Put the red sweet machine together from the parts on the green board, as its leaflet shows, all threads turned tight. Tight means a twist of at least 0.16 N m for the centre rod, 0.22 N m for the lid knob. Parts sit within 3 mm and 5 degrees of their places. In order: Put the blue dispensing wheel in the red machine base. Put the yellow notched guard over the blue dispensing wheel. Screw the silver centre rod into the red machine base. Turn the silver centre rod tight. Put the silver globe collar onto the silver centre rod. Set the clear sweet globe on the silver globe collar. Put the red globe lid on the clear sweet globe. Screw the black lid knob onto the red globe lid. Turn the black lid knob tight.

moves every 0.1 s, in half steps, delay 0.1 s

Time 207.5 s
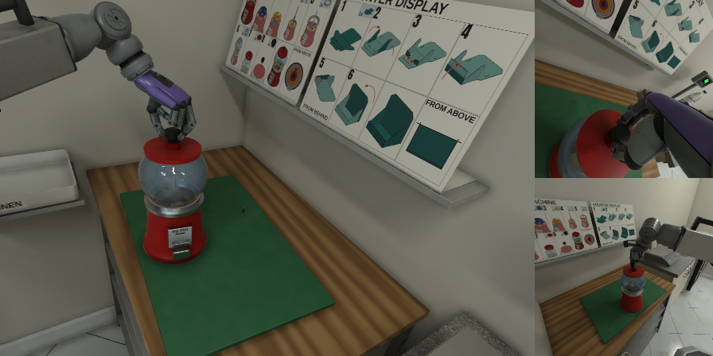C531 R461577420500600501599501485026t514525622i524566623m506566623r492529565l483531556e421532400

R498500498498572500500
R498498496498570500500
R498498496498568502500
R498500498498560502500
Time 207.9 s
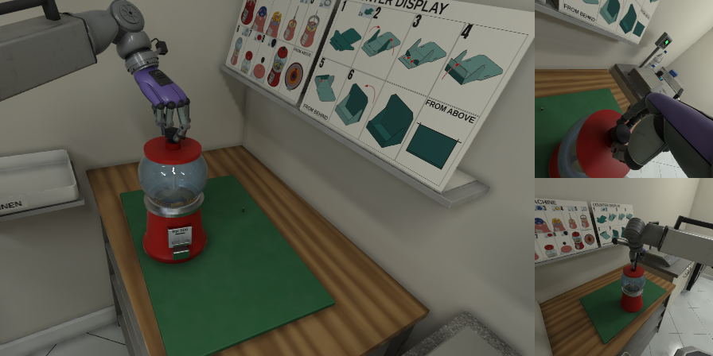C531 R461577419500600501579500439026t514525622i524566623m506566623r492529564l483531556e426532413

R498498498498550502500
R498498498500530500500
R500498498500512500500
Rt505517495m500489497
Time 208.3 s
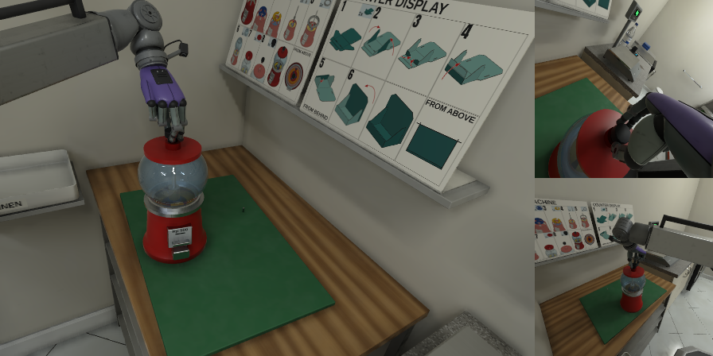C531 R461577420501600501558500418026t513525622i524566623m506566623r492529564l483531556e430532418

hold
hold
R498500498500496502500t502509498i499495499m500495498r500500499
R498500498500494502500t499500500i499500500m500500499r500500501
